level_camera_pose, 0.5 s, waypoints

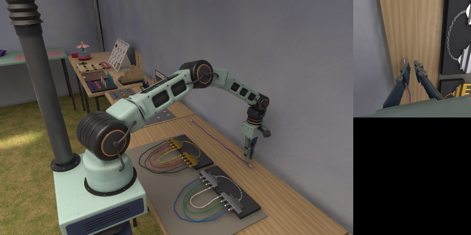R 329 712 940, -2 100 -1, -78 -2 -63, 16. Base. Camera 791, -1 47 88, 100 1 0
R582678485498600499422498437016 B500500500

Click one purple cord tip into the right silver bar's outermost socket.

R591680488499600499411499454016
